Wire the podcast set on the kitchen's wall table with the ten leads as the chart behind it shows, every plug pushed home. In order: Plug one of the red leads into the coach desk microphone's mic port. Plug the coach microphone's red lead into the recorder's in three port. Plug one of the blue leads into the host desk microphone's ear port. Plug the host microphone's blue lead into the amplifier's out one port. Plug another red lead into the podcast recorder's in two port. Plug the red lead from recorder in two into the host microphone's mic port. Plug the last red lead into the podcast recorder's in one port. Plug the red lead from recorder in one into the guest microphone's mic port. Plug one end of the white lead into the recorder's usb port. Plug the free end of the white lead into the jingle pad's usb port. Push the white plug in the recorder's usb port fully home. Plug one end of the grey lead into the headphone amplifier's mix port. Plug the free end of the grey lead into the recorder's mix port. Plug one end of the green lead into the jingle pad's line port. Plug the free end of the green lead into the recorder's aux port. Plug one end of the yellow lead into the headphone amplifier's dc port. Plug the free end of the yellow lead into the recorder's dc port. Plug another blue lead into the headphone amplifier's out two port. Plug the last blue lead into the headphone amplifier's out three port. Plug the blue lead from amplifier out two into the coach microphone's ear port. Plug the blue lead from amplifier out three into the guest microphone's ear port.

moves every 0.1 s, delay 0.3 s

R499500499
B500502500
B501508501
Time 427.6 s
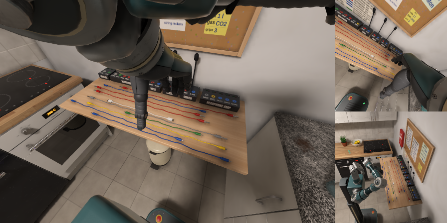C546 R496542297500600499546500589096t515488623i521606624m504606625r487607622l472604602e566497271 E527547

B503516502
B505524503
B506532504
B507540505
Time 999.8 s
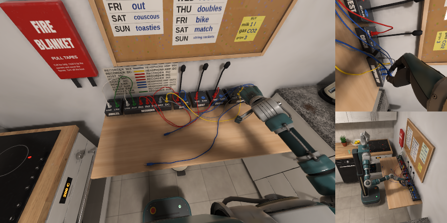C551 R607617366558569542461478589000t514536624i516558626m507544566r490542559l479541553e613594246 E493552

R490499498 B499491500
R489500499 B499490501
R489500499 B499490501
R489499499 B499490500
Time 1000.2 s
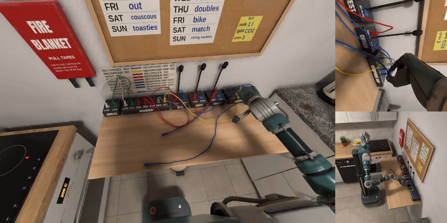C551 R604617366558569542461478589000t514536624i516558626m507544566r490542559l479541553e613596246 E493552

R487499498 B499489500
R486499498 B499488500
R487499498 B499487500
R487499499 B499487500
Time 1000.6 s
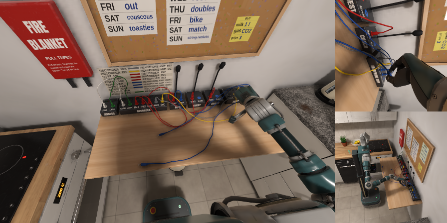C551 R600617366558569542461478590000t514536624i516558626m507544566r490542559l479541553e611598247 E493552

R485499499 B499486500
R485499499 B499486500
R484499498 B498486500
R484500498 B498486500
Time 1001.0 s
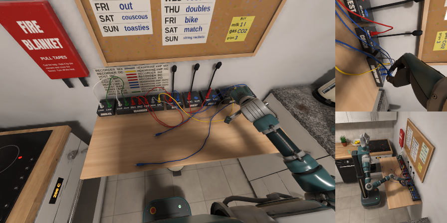C551 R595617365558569542461478589000t514536624i516558626m507544566r490542559l479541553e610600249 E493552

R483499498 B498485500
R484500498 B499484500
R484499499 B499483500
R483500499 B499483500
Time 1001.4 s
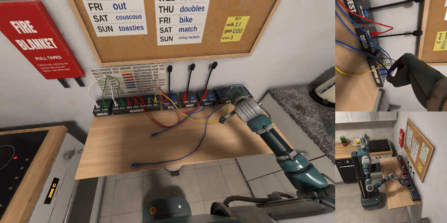C551 R589617365558569542461478589000t514536624i516558626m507544566r490542559l479541553e607602250 E493552

R482499499 B498483501
R481499498 B498483501
R481499498 B498483500
R482499498 B499483500
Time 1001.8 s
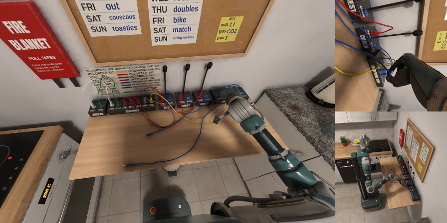C551 R582618365558569542461478589000t514536624i516558626m507544566r490542559l479541553e604606253 E493552

R481500498500501500500 B499482500
R481499498 B498482500
R481500499 B498482500
R481499498 B498482500
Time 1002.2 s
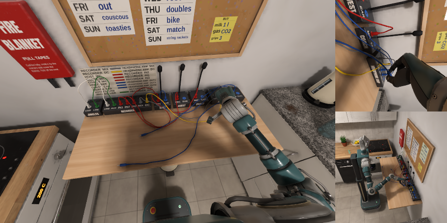C551 R576617365558569542461478589000t514536624i516558626m507544566r490542559l479541553e600609256 E493552

R480499498 B498481500
R480499499 B498481500
R480499498 B498481500
R480500498 B499481501
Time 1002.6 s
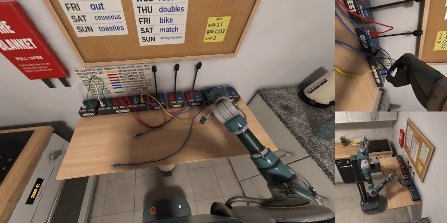C551 R568617364559569542462478590000t514536624i516558626m507544566r490542559l479541553e596614259 E493552

R480500498 B499481501
R481499499 B498482500
R481499499 B498482500
R480499498 B498481500
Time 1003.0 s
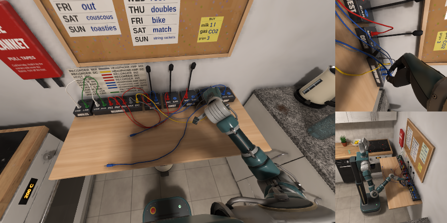C551 R560617364559569542462478590000t514536624i516558626m507544566r490542559l479541553e590617263 E493552

R480500498 B498481500
R481500499 B498482500
R481499498 B499482500
R480499498 B499482500
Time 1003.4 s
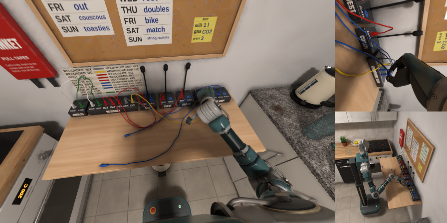C551 R552617364559569542462478590000t514536624i516558626m507544566r490542559l479541553e585619266 E493552

R481500498 B498482500
R482499498 B498482500
R482499498 B498482501
R483499499 B499483500
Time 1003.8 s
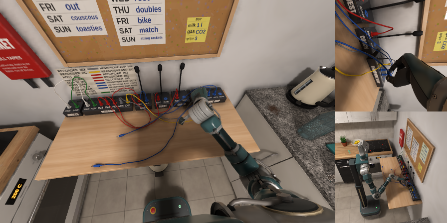C551 R545617364559569542462478590000t514536624i516558626m507544566r490542559l479541553e579622268 E493552

R482500499 B499484500
R482499498e490502507 B499484500
R482500498e491501507 B498484501
R484499498 B498484500
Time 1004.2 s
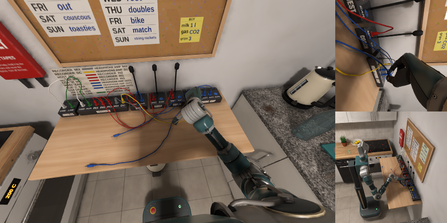C551 R538617364559569542462478590000t514536624i516558626m507544566r490542559l479541553e573623271 E493552

R484499498 B498484500
R484499498 B499485500
R485500499 B499486500
R485500499 B499486500
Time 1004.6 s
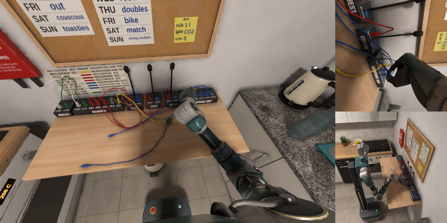C551 R532617363559569542462478590000t514536624i516558626m507544566r490542559l479541553e569624273 E493552

R485499499 B499486500
R486499498 B499487501
R487499498 B499488500
R487500498 B499488500
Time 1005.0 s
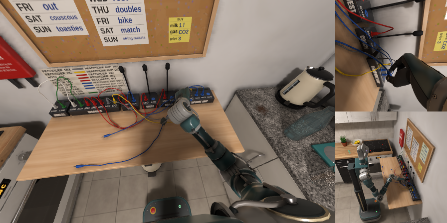C551 R526617363559569542462478590000t514536624i516558626m507544566r490542559l479541553e565625275 E493552

R488500498 B499488500
R489500499 B499489500
R489499499 B499490500
R489499499 B499491500
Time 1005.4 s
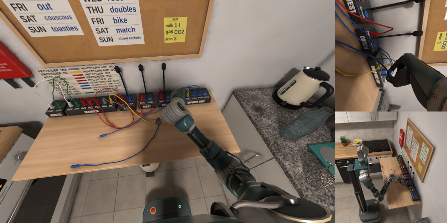C551 R521617363559569542462478590000t514536624i516558626m507544566r490542559l479541553e561625276 E493552

R490499498 B499491500
R491499498 B499492500
R492499498 B499492500
R492500499 B499493500
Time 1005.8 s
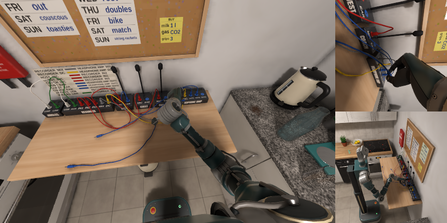C551 R517617363559569542462478590000t514536624i516558626m507544566r490542559l479541553e557626277 E493552

R493500499 B500494500
R494500499 B500495500
R494499499 B500495500
R494499499 B499495500
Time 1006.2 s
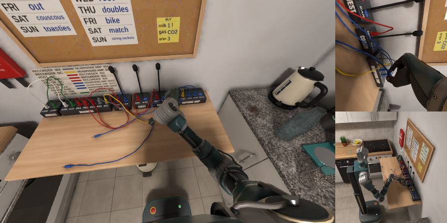C551 R514617363559569542462478590000t514536624i516558626m507544566r490542559l479541553e554626278 E493552

R496499498 B499496500
R497499498
R497499498 B500498500
hold
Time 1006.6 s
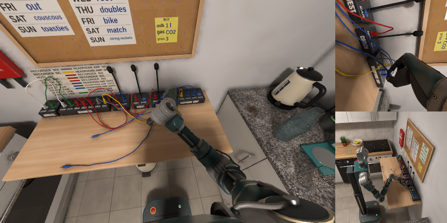C551 R512617363559569542462478590000t514536624i516558626m507544566r490542559l479541553e553626278 E493552

R498500499
hold
hold
hold
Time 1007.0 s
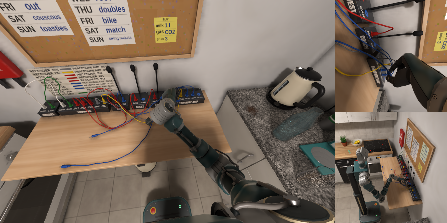C551 R511617363559569542462478590000t514536624i516558626m507544566r490542559l479541553e552626278 E493552

hold
R502500500501501502500
R505500502501503505500
R510500505502506510500
R513500507503508514500
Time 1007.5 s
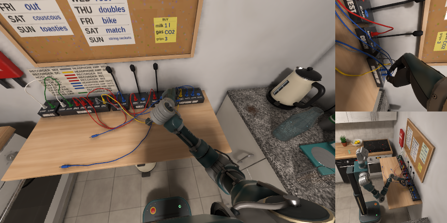C551 R511617363559569542462478590000t514536624i516558626m507544566r490542559l479541553e552626278 E493552

R515501508504509516500
R516501508505509517500
R516501509505510517500
R516501508504510517500
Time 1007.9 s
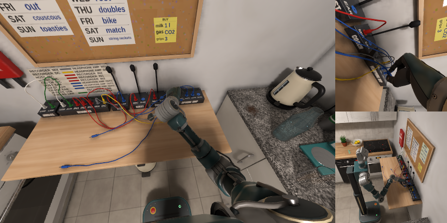C551 R516618366549578539476469592000t514536624i516558626m507544566r490542559l479541553e553627276 E493552

R516501508504510517500
R517501508504509517500e502502495
R518501507504510517500e508500497
R519500507505510517500e513498499
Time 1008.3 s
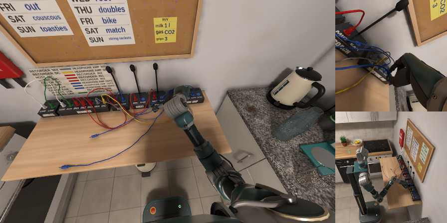C551 R523619370534586538498460592000t514536624i516558626m507544566r490542559l479541553e552629273 E493552

R519500506505510517500e510500497
R518500505504510517500
R518500504504510517500
R518500504504510517500
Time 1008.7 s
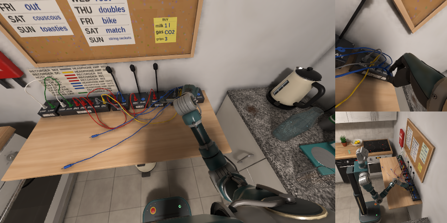C551 R529619373520590539518457589000t514536624i516558626m507544566r490542559l479541553e554629272 E493552

R518500505504509517500
R518501505504510517500e505500497
R518502506505510517500e512498499
R517502507505510517500e507499499
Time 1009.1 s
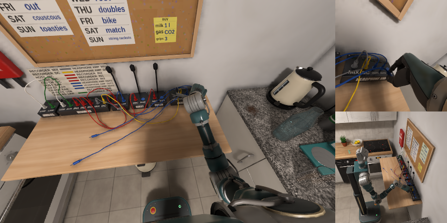C551 R536619375503590543540460582000t514536624i516558626m507544566r490542559l479541553e554630269 E493552

R515503509504510517500
R514504510504510517500e499499501
R514503510504510517500e506498502
R515504510504510517500e503499502
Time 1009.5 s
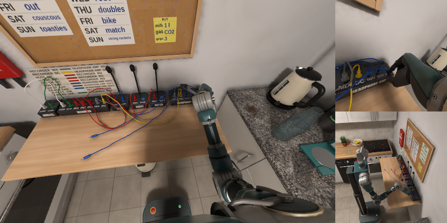C551 R543621379486586549562469572000t514536624i516558626m507544566r490542559l479541553e555630268 E493552

R514504510504509517500
R513504510504509517500e498499502
R513504509504509516500e505498502
R513504508504509515500e504498502
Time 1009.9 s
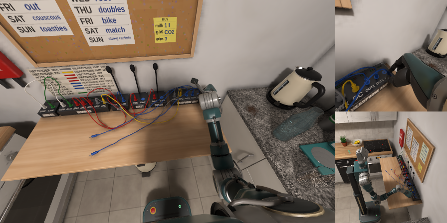C551 R549622384472578556577483561000t514536624i516558626m507544566r490542559l479541553e555630269 E493552

R510503506503507512500
R505501504502505508500
hold
hold
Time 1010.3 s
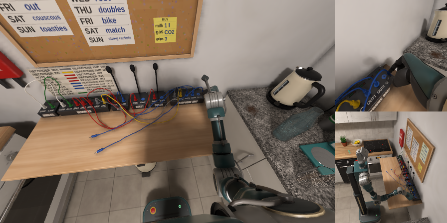C551 R554624389464568564586498551000t514536624i516558626m507544566r490542559l479541553e556629269 E493552

hold
R500499499
hold
hold
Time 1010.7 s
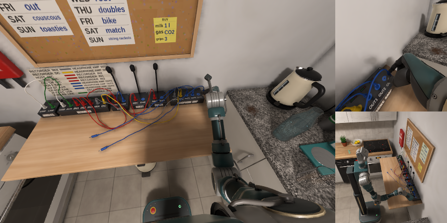C551 R554624389463567565587500549000t514536624i516558626m507544566r490542559l479541553e555629270 E493552

hold
R495501505502500501500
R492503512503500503500t501511497i501491497e502497508
R489505518503500504500t502516495i502486495r500500499l500500499e507494511
R491505517503500504500m500501498r500501498e505494511
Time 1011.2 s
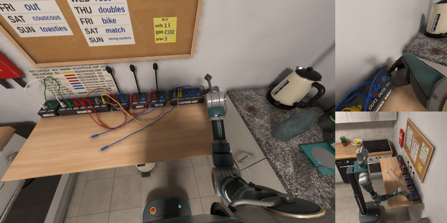C551 R554624390463566565587500549000t514536624i516558626m507544566r490542559l479541553e554629270 E493552

R493506511i503485495l500500498e499497506
R496506503r499501498e498500501
R498504499t503515495m500500499l500501499
hold
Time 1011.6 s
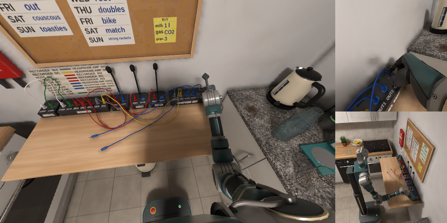C551 R551627397459562568587503550000t514537624i516558626m507545564r490543558l478541552e555627274 E493552

hold
hold
hold
R499502498500500503500
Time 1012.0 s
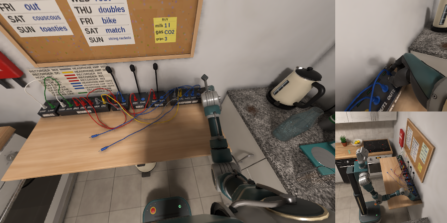C551 R551628397459561568587503550000t513537624i517558626m507545563r489543557l478542551e555628273 E493552

R500504498499500506500
R500505499
R500505499t504515495m500500499r500500499
Rt504518494i501483493
Rt504521492i502480491
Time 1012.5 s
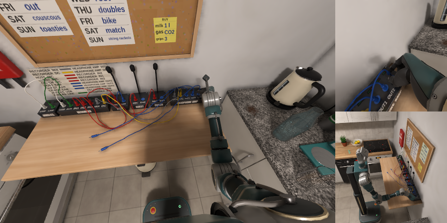C551 R551629397456560567587508550000t514537624i517558626m507545563r489543557l478542551e555628273 E493552

Rt504524490i503477490
Rt505527488i505475488
Rt505530486i505473486
Rt505531485i505471485
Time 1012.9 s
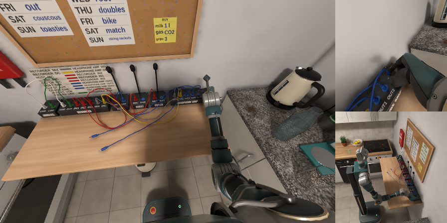C551 R551629397456559568587507550000t515537624i516557625m507545563r490543556l478542551e555628274 E493552

hold
R498502499
R498500499
R498497498
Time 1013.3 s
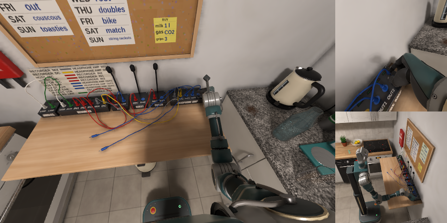C551 R551629397456559568587508550000t515537624i516557625m507545563r490543556l478542551e555628274 E493552

R498495497498500498500
R498494496t505529487i505473487l500500499
R499495497499500498500t504521492i503481492
Rt503515495i502487495
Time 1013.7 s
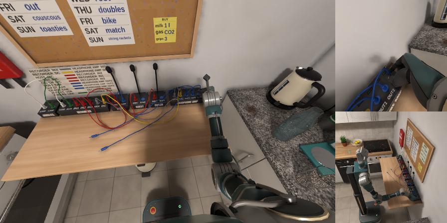C551 R551628397457561567587508549000t514537624i516557625m507545563r490543556l478542551e555628274 E493552

Rt504515495
hold
hold
R498501499503500499500
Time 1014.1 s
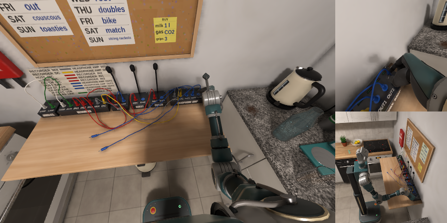C551 R551627396458562566587507549000t514537624i516558626m507545563r490543556l478542550e555627274 E493552

R498503499505500499500
R498505498
R499504499
R500503499
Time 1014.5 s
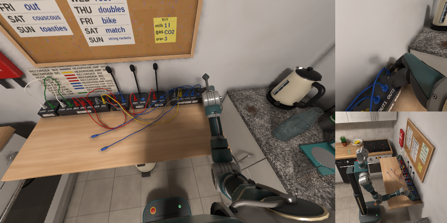C551 R550628396458560568587504550000t515537624i516558626m507545563r490543556l478542550e555628273 E493552

R500503499
hold
hold
R498501499t501518493i503483493
